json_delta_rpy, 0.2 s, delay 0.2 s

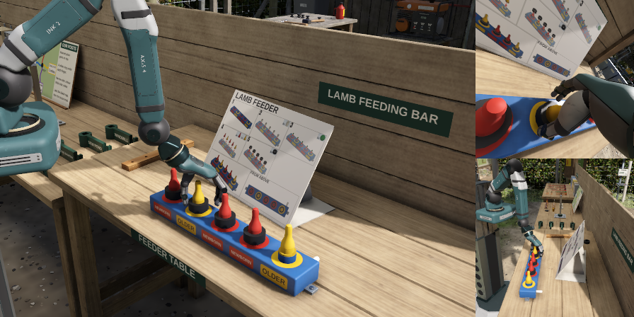R 483 -90 77, 0 0 -100, 97 -24 0, 66, tips 13 4 124, 24 85 126, 6 85 126. Base. Camera 162 -1153 698, 34 85 -41, 93 -36 1

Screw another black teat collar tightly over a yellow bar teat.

{"arm": {"position": {"x": -0.8, "y": -0.4, "z": 0.0}, "grip": 0.64, "thumb": {"thumb_x": -2.7, "thumb_y": -1.3, "thumb_z": 1.0}}}
